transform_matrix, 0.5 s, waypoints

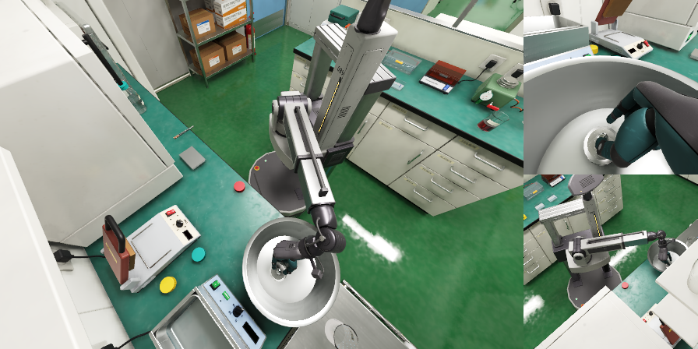R 339 645 913, 29 42 -86, 77 -64 -5, 10, tips 16 26 122, 15 68 123, 7 33 72, -7 29 66, -17 31 58. Camera 408 649 1646, -15 -46 -87, -95 30 0
matrix: 0.568 0.770 0.292 0.339 0.647 -0.637 0.420 0.645 0.509 -0.050 -0.860 0.913; gripper: 0.010; thumb: 0.016 0.026 0.122; index: 0.015 0.068 0.123; middle: 0.007 0.033 0.072; ring: -0.007 0.029 0.066; little: -0.017 0.031 0.058

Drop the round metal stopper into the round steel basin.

matrix: 0.568 0.769 0.293 0.331 0.647 -0.637 0.419 0.608 0.509 -0.049 -0.859 1.018; gripper: 0.040; thumb: 0.015 0.005 0.122; index: 0.015 0.089 0.122; middle: 0.007 0.035 0.084; ring: -0.009 0.031 0.075; little: -0.017 0.032 0.068
